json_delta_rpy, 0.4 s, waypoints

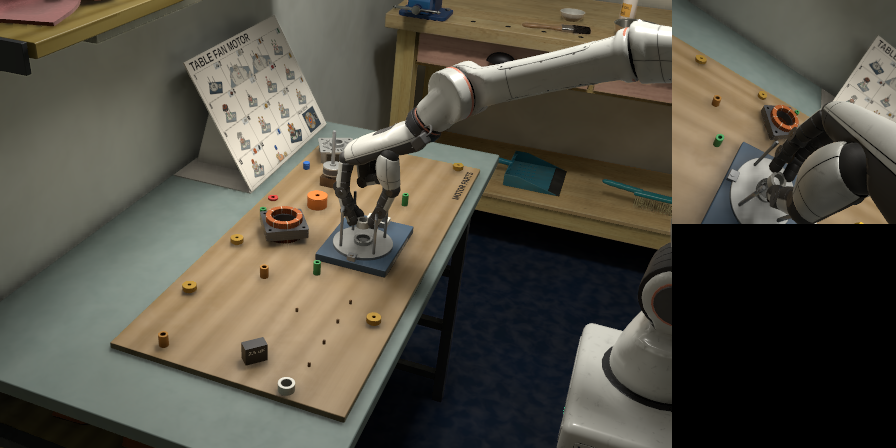R 600 -38 89, 1 5 -100, 100 -8 1, 14, tips 21 48 177, 34 84 178, 9 83 177, -14 61 79, -31 59 72. Base. Camera 213 1103 766, 31 -81 -50, -92 -38 4

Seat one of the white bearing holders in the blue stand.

{"arm": {"position": {"x": 0.4, "y": -0.8, "z": -3.9}, "rotation": {"roll": 0.0, "pitch": -0.2, "yaw": -0.1}, "grip": 0.00, "thumb": {"thumb_x": 1.0, "thumb_y": 11.7, "thumb_z": -3.1}, "index": {"index_x": -1.4, "index_y": -7.3, "index_z": -2.2}, "middle": {"middle_x": -0.2, "middle_y": -3.6, "middle_z": -1.1}, "ring": {"ring_x": -0.2, "ring_y": 0.4, "ring_z": -0.6}, "little": {"little_x": 0.6, "little_y": -0.2, "little_z": 0.6}}, "base": {"forward": -0.2, "left": -0.2, "turn_left": 0.0}}
